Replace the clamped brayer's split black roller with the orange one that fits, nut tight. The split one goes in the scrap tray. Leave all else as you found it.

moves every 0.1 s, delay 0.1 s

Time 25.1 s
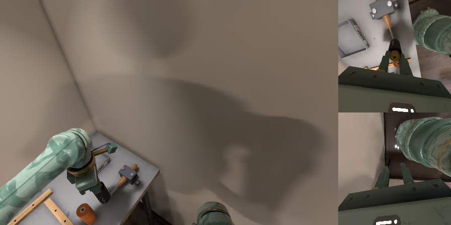C542 R526667277500600500474500404032e574620223 L442637310500600500543500410025e395600257

L500500500500487500500
L500500500500463499500e497498501
L500500500500447499500
L500500500500442500500e495495502
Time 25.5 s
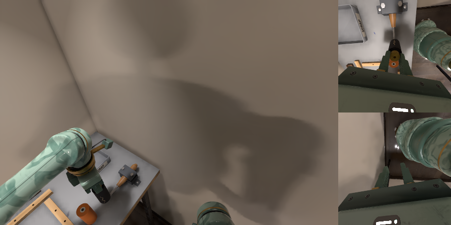C542 R526667277500600500474500404032e573620223 L442637310500600500572500430025e394600257

L500500500500441500500
L500500500500441500500
L500500500500441500500e496495502
L499500500501441500500
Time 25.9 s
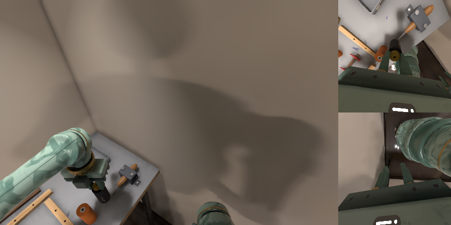C542 R526667277500600500474500404032e573620223 L442637310500600500599500511025e392597259

L499500500501441500500
L499500500500441500500e497496502
L499500500500441500500
L499500500500442500500
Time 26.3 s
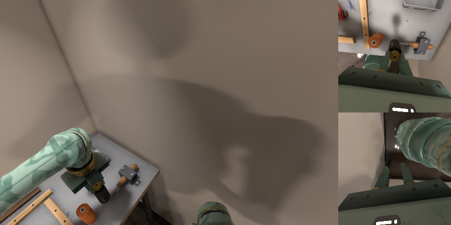C542 R526667277500600500474500404032e573620223 L442637310500600500553500585025e390595260

L499500500500441500500e497496502
L499500500501441500500
L498500500501441500500
L498500499500441500500e498496502
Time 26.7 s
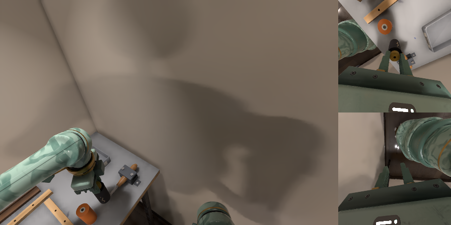C542 R526667277500600500474500404032e573620223 L442637310500600500469500595025e389593261

L498500499500441500500
L499500499500441500500
L499500499500441500500e498496503
L499500499500441500500
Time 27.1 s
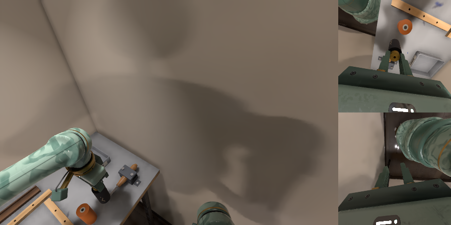C542 R526667277500600500474500404032e573620223 L442637310500600501407500536025e388590262

L499500499500441500500
L499500499500442500500e499497501
L499500499500442500500
L499500499500441500500
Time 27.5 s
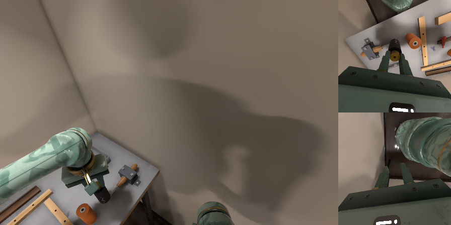C542 R526667277500600500474500404032e573620223 L442637310500600500413500450025e387589263

L500500499500454500500
L500500499500478500500
hold
hold
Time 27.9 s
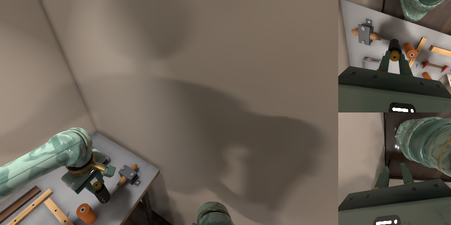C542 R526667277500600500474500404032e574620223 L442637310500600500450499413025e386587264

L500500499500500500512
hold
hold
hold
